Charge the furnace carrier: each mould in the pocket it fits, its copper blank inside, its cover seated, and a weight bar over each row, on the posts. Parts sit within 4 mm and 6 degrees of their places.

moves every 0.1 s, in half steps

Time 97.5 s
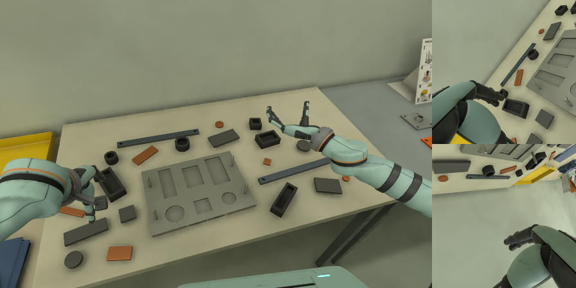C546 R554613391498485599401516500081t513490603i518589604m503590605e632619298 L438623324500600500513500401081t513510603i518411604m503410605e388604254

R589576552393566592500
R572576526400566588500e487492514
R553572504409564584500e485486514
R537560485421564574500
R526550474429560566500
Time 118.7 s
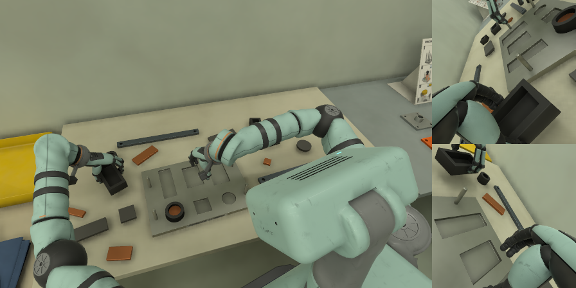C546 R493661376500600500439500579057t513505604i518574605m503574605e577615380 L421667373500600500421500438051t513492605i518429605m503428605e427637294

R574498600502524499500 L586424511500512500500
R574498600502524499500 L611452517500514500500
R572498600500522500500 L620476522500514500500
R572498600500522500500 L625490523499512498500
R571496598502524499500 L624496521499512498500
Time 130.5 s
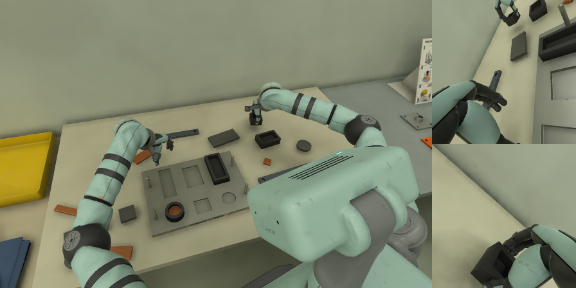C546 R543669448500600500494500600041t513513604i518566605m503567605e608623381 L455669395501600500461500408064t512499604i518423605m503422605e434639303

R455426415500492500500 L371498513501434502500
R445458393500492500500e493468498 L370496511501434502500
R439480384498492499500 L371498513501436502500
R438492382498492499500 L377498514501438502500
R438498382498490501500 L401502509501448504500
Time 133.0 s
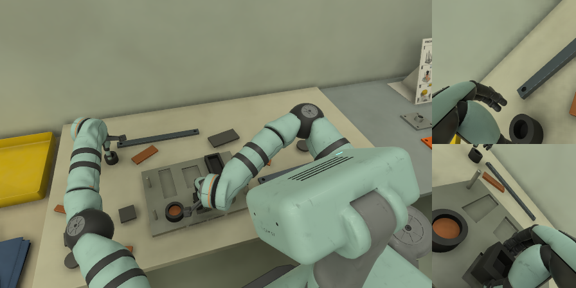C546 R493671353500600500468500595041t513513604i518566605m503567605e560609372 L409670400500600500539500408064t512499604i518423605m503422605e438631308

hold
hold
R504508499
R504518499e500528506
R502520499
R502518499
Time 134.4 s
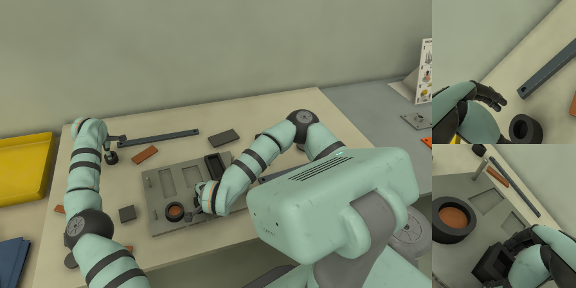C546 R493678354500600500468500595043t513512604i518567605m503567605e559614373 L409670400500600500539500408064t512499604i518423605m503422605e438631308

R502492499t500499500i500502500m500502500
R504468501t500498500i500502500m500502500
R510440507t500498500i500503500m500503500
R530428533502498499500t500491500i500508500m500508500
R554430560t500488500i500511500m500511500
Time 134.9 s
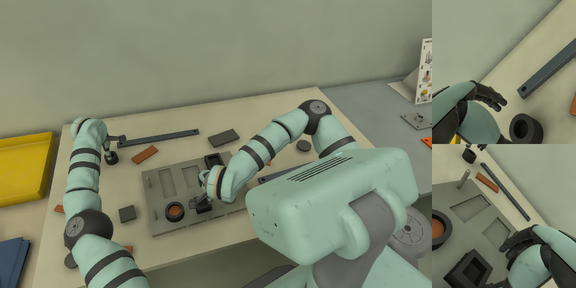C546 R497666359500600501467499594055t512506605i518573605m503573605e565607374 L409670400500600500538500408064t512499604i518423605m503422605e438631308

R570452580500498500500t500491500i500508500m500508500e610504536
R578478592498498501500
R581492596500498500500
R580496594
R580498592500498500500
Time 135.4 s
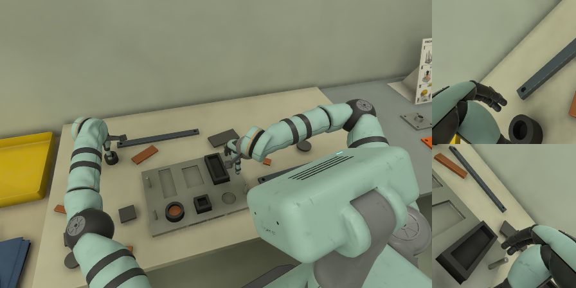C546 R519661385500600500465500594068t512499604i518579605m503579605e597611381 L409670401500600500539500408064t512499604i518423605m503422605e438631308

R580498592
R580498594501498498500
R580498594501498498500
R580498592500498500500
R578500592
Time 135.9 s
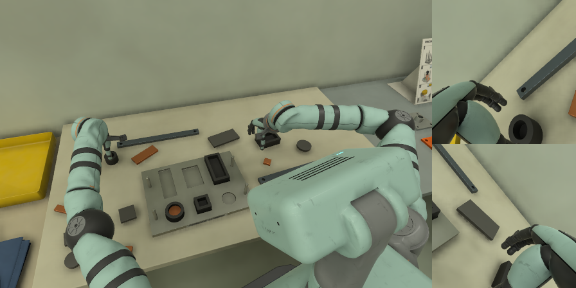C546 R541662411500600499463501593068t512499604i518579605m503579605e622615376 L409670401500600500538500408064t512499604i518423605m503422605e438631308

R577508591502498499500
R571520584502496499500
R552532558
R529538531
R511524511
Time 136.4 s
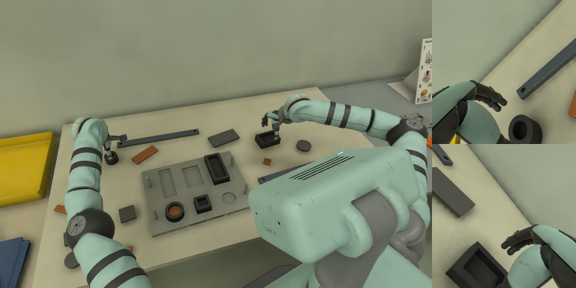C546 R555669428500600499461500592068t512499604i518579605m503579605e631619372 L410670401500600500539500408064t512499604i518423605m503422605e438631308

hold
R499498496
hold
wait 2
R499496496
R497496497
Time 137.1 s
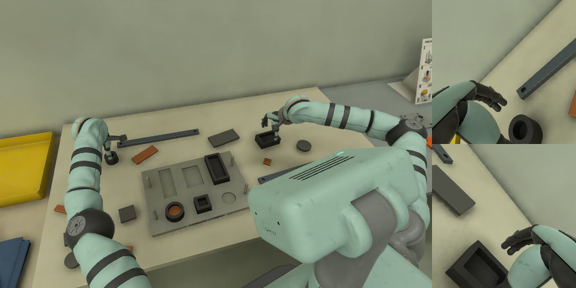C546 R555670428500600500461500592068t512499604i518579605m503579605e631620372 L410670401500600500539500408064t512499604i518423605m503422605e438631308

hold
R499496496
hold
hold
R499508498
R499520498
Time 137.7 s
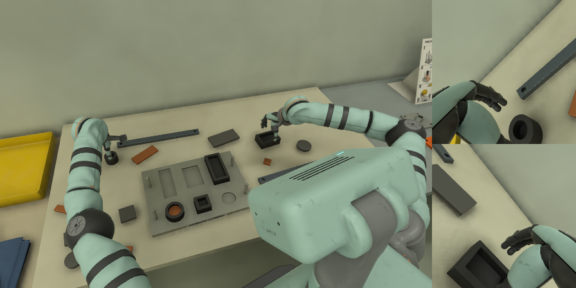C546 R554672428500600500461500592068t512499604i518579605m503579605e631620373 L410670400500600500539500408064t512499604i518423605m503422605e438631308

R499528498
R499530498
R501526496
R501518496
R499508496
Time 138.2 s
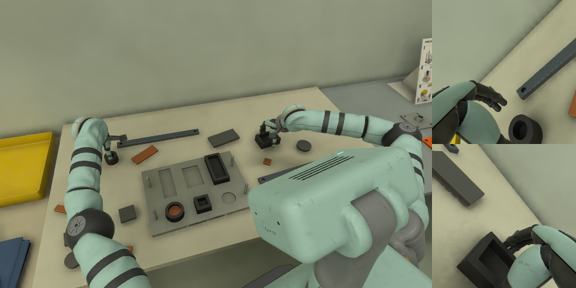C546 R554679428500600500461500592068t512499604i518579605m503579605e630624373 L410670401500600500539500408064t512499604i518423605m503422605e438631308

R499500498
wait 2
Rt500503500i500497500m501497500
Rt500508500i500492500m501492500
Rt500512500i500488500m500488500
Rt500502500i500499500m500499500
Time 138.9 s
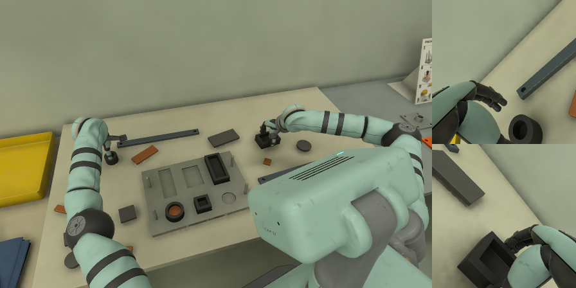C546 R554679428500600500461500592053t513506605i518571605m503571605e630624373 L410670401500600500539500408064t512499604i518423605m503422605e438631308

Rt500506500i500497500m500499500
Rt501514499i500492499m500498499
Rt501522498i499486499m500493499
Rt501520498
Rt501522497i499485499m500491499
R501492498
R499470498500494500500m500492499
R494442493500484500500
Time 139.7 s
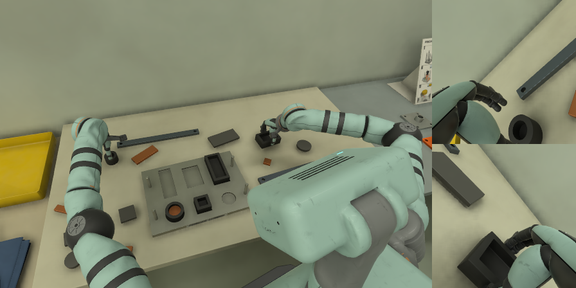C546 R554677428500600500460500591051t512508605i517571605m503571605e631623373 L410670401500600500538500408064t512499604i518423605m503422605e438631308

R471416477498468501500
R443406460498452501500
R415428443500444500500
R396460432501440502500e447498525
R388482427501442502500e433510529
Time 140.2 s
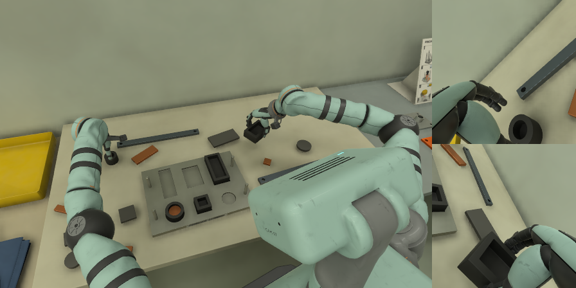C546 R537659416500600500424500565051t512508605i517571605m503571605e624618375 L410670400500600500539500408064t512499604i518423605m503422605e438631308

R387492424500442500500e421520530
R387496422498442501500
R387496424498442501500
R387496424501442502500
R389500423501442502500
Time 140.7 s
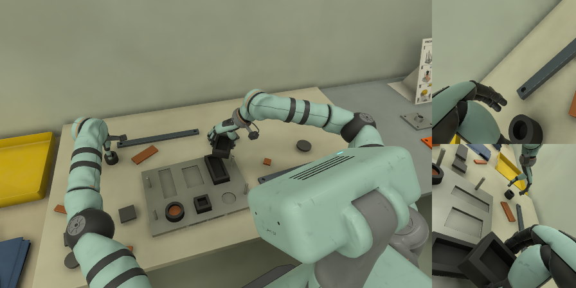C546 R505659396501600499401501515051t512508605i517571605m503571605e600623382 L409670401500600500539500408064t512499604i518423605m503422605e438631308

R392518426501444502500
R402536432501446502500
R435550452501454502500
R468554474501468502500
R491534490500484500500
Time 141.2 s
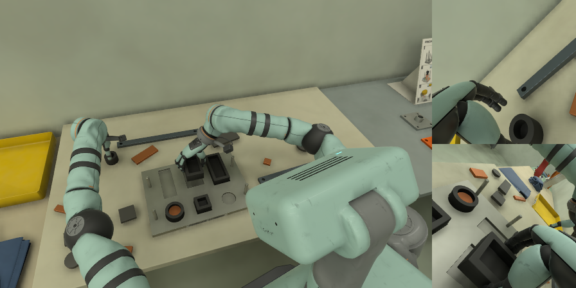C546 R484670382501600500405501470051t512508605i517571605m503571605e577634380 L409670400500600500538500408064t512499604i518423605m503422605e438631308

hold
R503496497501500502500 L505494495
R501496498
hold
R502498499 L503498495t500497500i500503500m500503500
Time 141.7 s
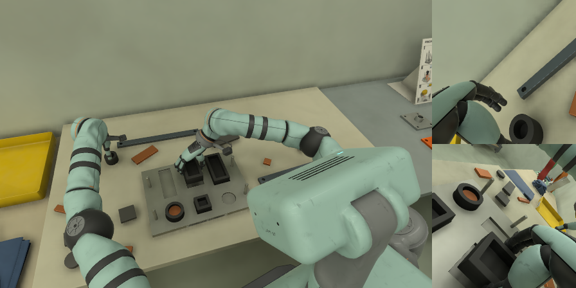C546 R483671381500600500405500468051t512508605i517571605m503571605e576635380 L409670400500600500539500408064t512499604i518423605m503422605e438631308

R503506497 L503508495t500495500i500505500m500505500
R503516497 L503520495i500505500
R501520498501498502500 L503526495i500502500m500501500
R501518498 L503528495t501490500i500506500m500503500
R501512498 L503526495t500497500i500502500m500501500
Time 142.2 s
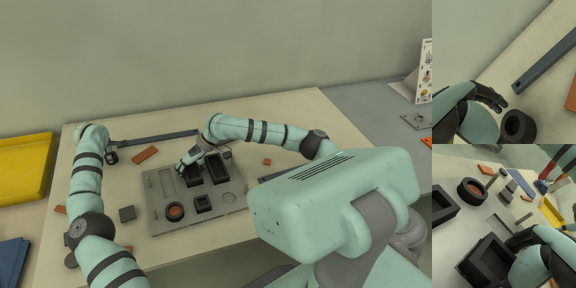C546 R483676381499600500406499467051t512508605i517571605m503571605e577638380 L409676400500600500538500408053t513493605i518428605m503427605e438634307

R501508498 L505518495t500490500i500507500m500505500
L505508495t500503500i500498500m501500500
Lt500504500i500497500m500499500
Lm500498500
hold
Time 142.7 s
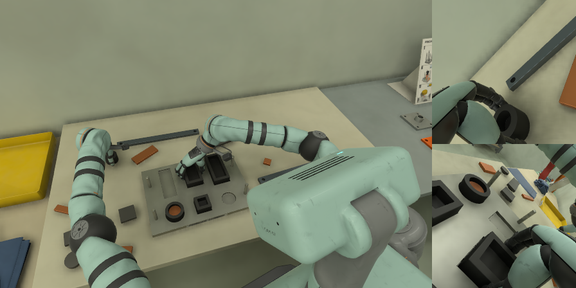C546 R483678381500600500406499467051t512508605i517571605m503571605e576639379 L409679400500600500538500408052t513493605i518429605m503428605e438636307

hold
hold
R504496499
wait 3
R503498497t500511499i500493499m500496499 Lt500494500i500505500m500506500
Rt500499500i500499500m500499500 Lt500489500i500511500m500511500
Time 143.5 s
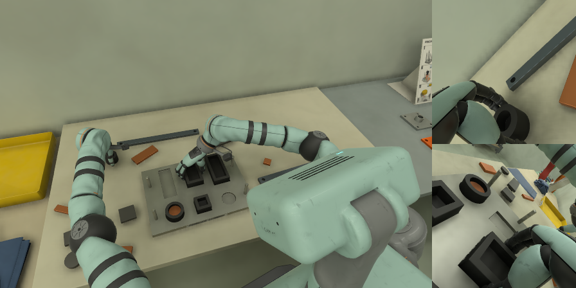C546 R483678381499600500406499467051t512507605i517571605m503571605e577639379 L409679400500600500539500408048t513491605i518431605m503431605e438636307

Ri500501500m500501500 Lt500497500i500502500m500501500
R502492499t500499500i500502500m500502500 Lt500491499i500505499m500502499
R502464499500502500500t500499500i500502500m500503500 L503496497t501485497i500508498m500503498
R511434501500504500500t500498500i500503500m500503500 Lt501481496i500512498m500506498
R542424509500514500500t500495500i500504500m500504500
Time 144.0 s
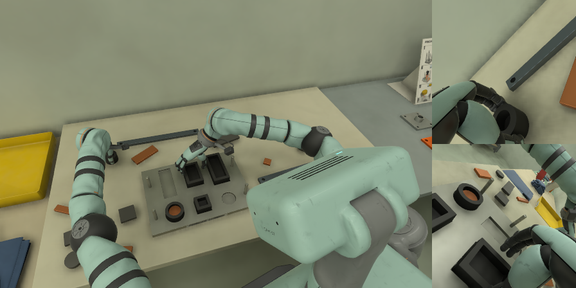C546 R485669382500600500405500470058t512504605i517574605m503575605e578635380 L409680400500600500538500408038t513484604i518435605m503434604e439636308

R578428520500526500500t500496500 L505490495t501482496i499514498m500507499
R606456529500532500500 L509472493
R621482533500532500500i500501500e621476501 L516452491t502482496
R628496535498532499500 L548444480
R628498535498532499500 L582448467e461486459
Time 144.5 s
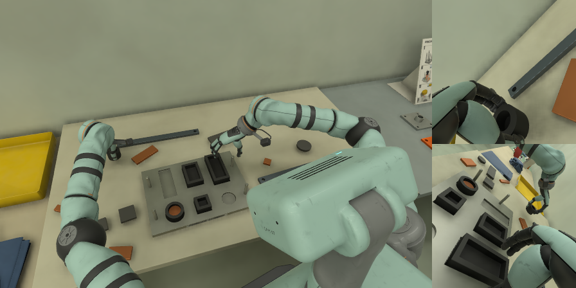C546 R516661391499600500400499500064t512501605i517577605m503577605e608626381 L416670398500600500539500408037t513485604i517435605m503435605e434634304

R628498533499532498500t501500500 L604464456
R628502533499532498500 L615482451
R624518534499532498500 L618494453
R613534533499532498500 L616496455
R579548522499526498500 L616498455
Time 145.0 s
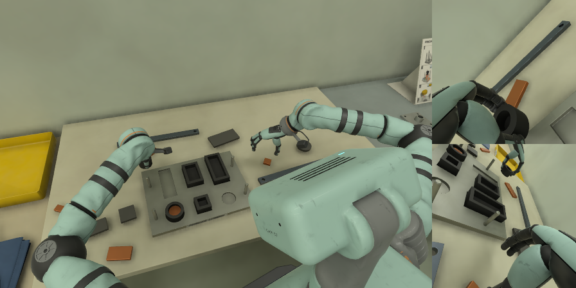C546 R548667400499600501404499530064t513501605i517577605m503577605e638621368 L448667385499600501539501408037t513485604i517435605m503435605e427632295

R540550510499518498500 L616498455
R515530502 L614498456
R504508499 L616498455
L618496453
L618496453
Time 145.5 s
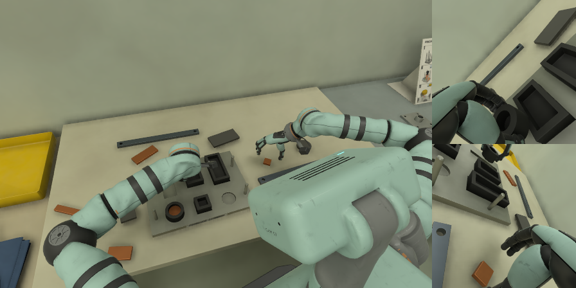C546 R551673401500600500406500535064t513501605i517577605m503577605e641622366 L479667373500600501539501408037t513485604i517435605m503435605e431629301

L618496455
L616496455
L614498456
L608502457
L582512465
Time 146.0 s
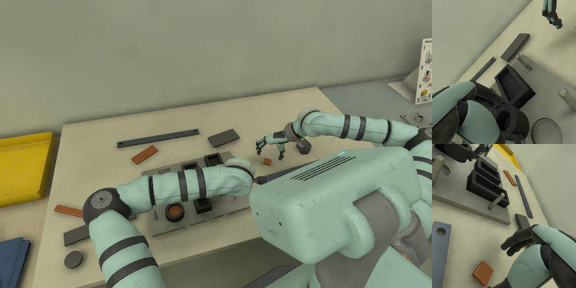C546 R551673401500600500406500535064t513501605i517577605m503577605e641622366 L510668362500600500539500408037t513485604i517435605m503435605e447622315

L548520478
L521514488
hold
hold
hold
hold
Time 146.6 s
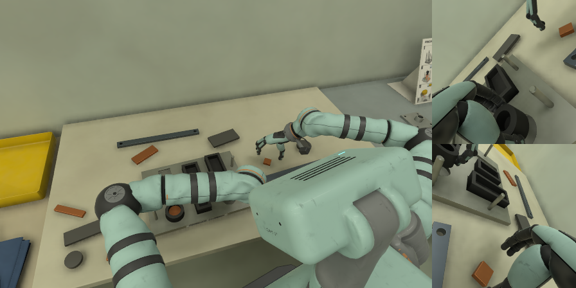C546 R551673401500600500406500535064t513501605i517577605m503577605e641622366 L515671360500600500539500408037t513485604i517435605m503435605e452622318

hold
R498496499500502500500 L498496499
L496496499
hold
hold
hold
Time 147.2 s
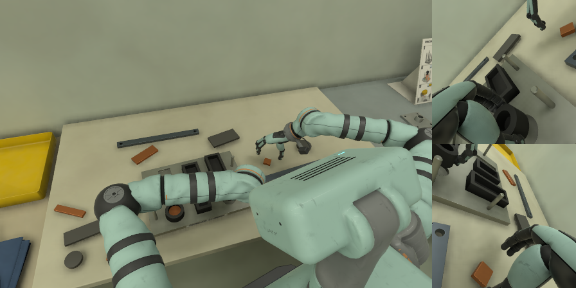C546 R551673401500600500406500535064t513501605i517577605m503577605e641622366 L514671361500600500539500408037t513485604i517435605m503435605e451622318

R499508496500498500500t500505500i500495500m500495500 L499508498
R499520496t500510500i500490500m500489500 L499520496
R499528498t500512500i500488500m500488500 L499522496t500482496
R499528498t500511500i500490500m500493500 L499520498502500499500
R499524496500500500500t500504500i500497500m500499500 L499516498
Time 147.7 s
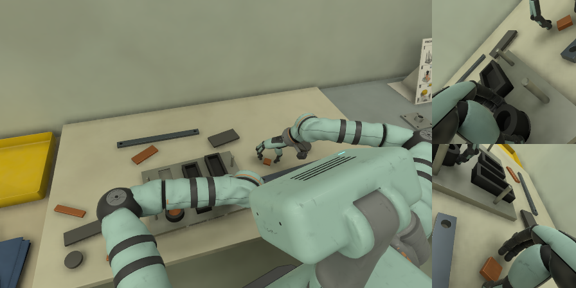C546 R551679401500600500406500534039t513513605i517564605m503566605e640624366 L514677361500600500539500408037t512486604i517436605m503435605e451626318

R499518496t500499500i500498500m500498500 L499510496
R499508498t500499500m501500500
Rt500507499i500494499m500497499
Rt501515497i500490498m500495499
Rt501520495i500487497m500493498
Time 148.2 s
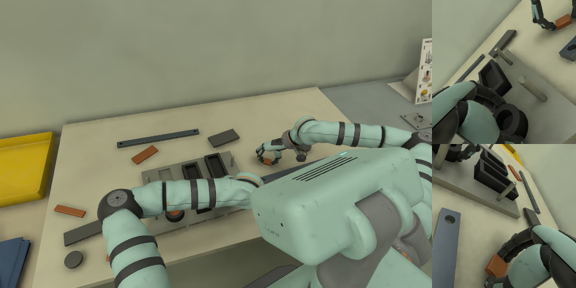C546 R551681401500600500406500534026t513521603i517557604m503562604e640626367 L514678360500600501539501408037t512486604i518436605m503436604e451627318

R499498496t499497501i500504501m500500501
Rt499492502i500507501 L499496498
Rt500490502i500507501 L499492498
R498498499i500506501 L502494499t502480496i500512498
L506496498
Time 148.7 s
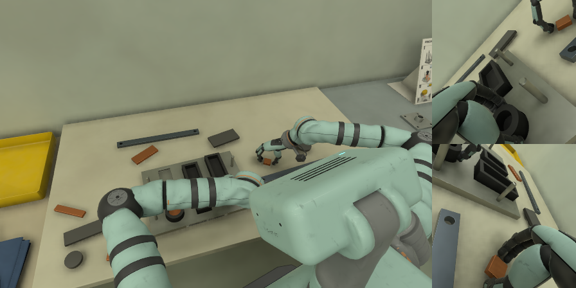C546 R551681401500600500406500534036t513515605i518564606m503563605e640626367 L515677361500600500539500408037t512485604i518436605m503435605e452626318

Rt500497500 L504502499
L499504498
Rt500501500i500501500 L497502497
Rt500503500 L495500497
Ri501500500
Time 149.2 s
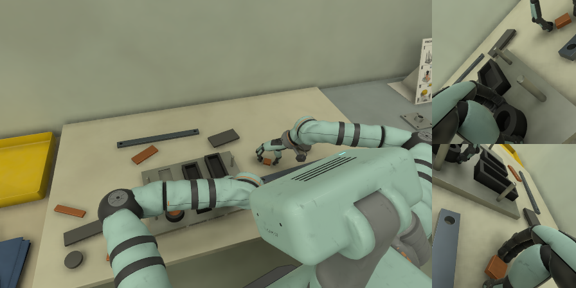C546 R551681401500600500406500534037t513514605i518565606m503563605e640626367 L514678361500600500539500408037t511485604i519436605m503435605e452627318

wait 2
Rt500507500i500493500m500494500 Lt502490499i499506499m501503500
Rt500512500i500488500m500489500 Lt500501500i500501500m500501500
Rt500505499i499496499m500498499 Li500499500m500499500
Rt501511497i499492498m500496499 L499494498t500501500i500498500m500498500
Rt501516495i499492497m500495498 L496470499t500501500i500498500m500497500
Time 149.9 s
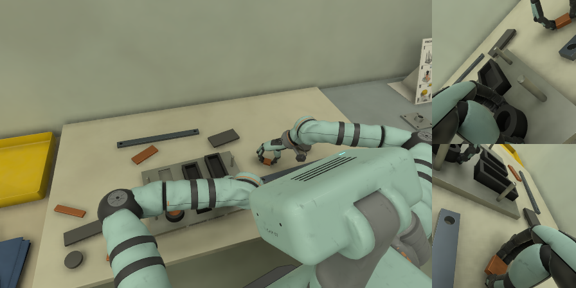C546 R551681401500600500406500534024t513521604i518558605m503558605e640626367 L514678361500600500539500408041t511487604i519434605m503434605e452627318

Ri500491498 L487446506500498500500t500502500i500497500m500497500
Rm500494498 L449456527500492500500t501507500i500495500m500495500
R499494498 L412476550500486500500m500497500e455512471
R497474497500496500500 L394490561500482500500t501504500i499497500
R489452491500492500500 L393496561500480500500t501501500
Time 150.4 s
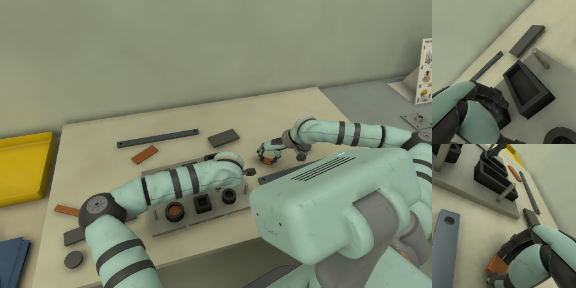C546 R551680401500600500406500533021t513523604i518557605m503557605e640625367 L498670371500600500547500412052t512494605i519429605m503429605e443625313

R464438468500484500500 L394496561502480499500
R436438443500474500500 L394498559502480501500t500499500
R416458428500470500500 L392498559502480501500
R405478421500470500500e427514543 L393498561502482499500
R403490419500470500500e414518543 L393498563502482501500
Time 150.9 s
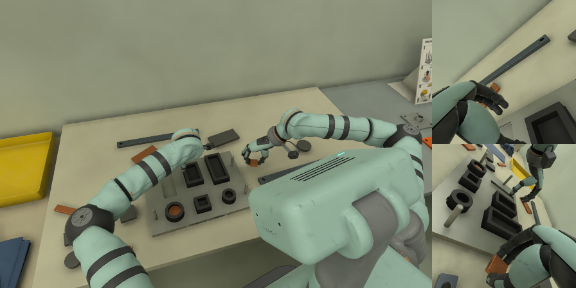C546 R533668386500600500401500511021t513523604i518557605m503557605e628625374 L468670388501600499563499422052t512493605i518429605m503429605e439628309

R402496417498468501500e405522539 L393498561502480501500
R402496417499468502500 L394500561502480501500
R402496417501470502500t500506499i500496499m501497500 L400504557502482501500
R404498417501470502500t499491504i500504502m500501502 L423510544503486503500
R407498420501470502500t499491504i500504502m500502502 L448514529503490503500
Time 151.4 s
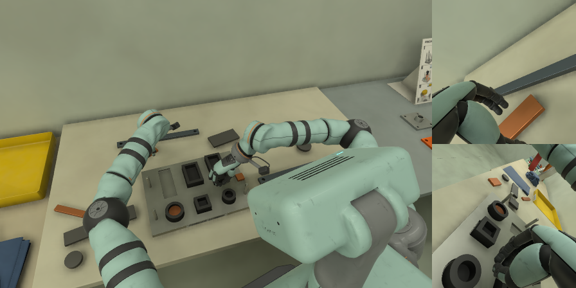C546 R506668364500600500402500481002t513535602i518549604m504551604e600630382 L441671405501600499575498434051t512493605i518429605m503429605e446629314

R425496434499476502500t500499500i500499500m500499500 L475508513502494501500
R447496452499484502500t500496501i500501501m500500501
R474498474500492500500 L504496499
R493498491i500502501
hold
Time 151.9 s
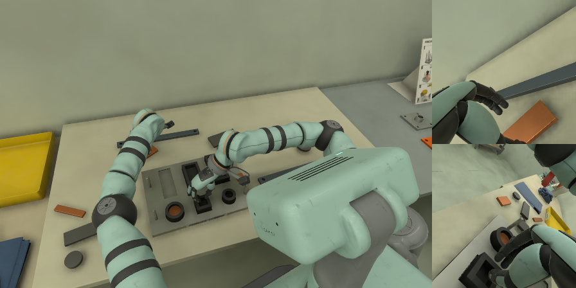C546 R493668353501600500405501468012t513527604i518552606m503552606e584631382 L437673407501600500577499436051t512493605i518429605m503429605e449630316

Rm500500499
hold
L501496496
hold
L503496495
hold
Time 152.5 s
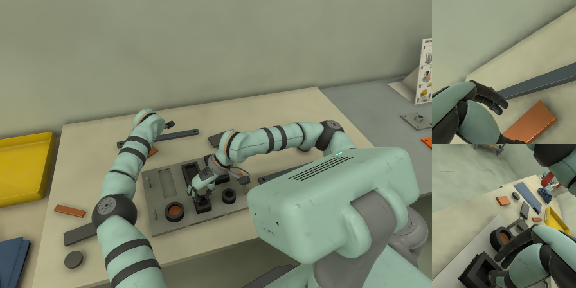C546 R493668353500600500405500468013t513527605i518552606m503552605e584631382 L437673407501600500577499436051t512493605i518429605m503429605e449630316

hold
hold
R523490516501504502500t500494500i500506500m500505501
R550482538501510502500t500489500i500511500m500511501
R575484560500514500500t500489500i500511500m500511500
R591492574499518498500t500492500
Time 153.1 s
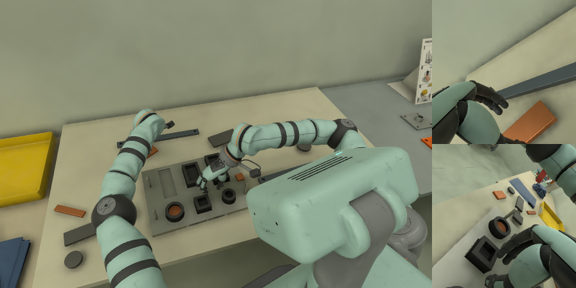C546 R503666362499600500403499474030t513518605i518561606m503561606e597629382 L437673407501600500577499436051t512493605i518429605m503429605e448630316

R599496578499520498500
R596496575500518500500
R577496561500514500500i500501500 L501496496
R556498545499510498500
R529498523501506498500
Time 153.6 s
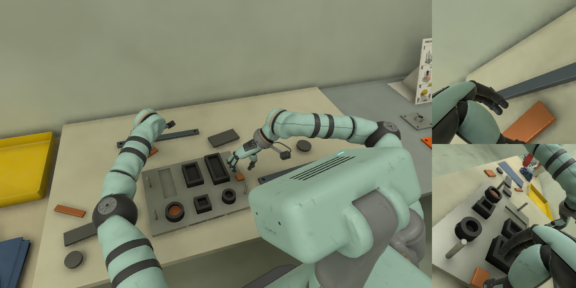C546 R526665380499600499401499489037t513514605i518564606m503564605e621627377 L438673407501600500577500436051t512493605i518429605m503429605e449630316

hold
hold
hold
R491516496500488500500 L501460496
R482536495500476500500 L501426496
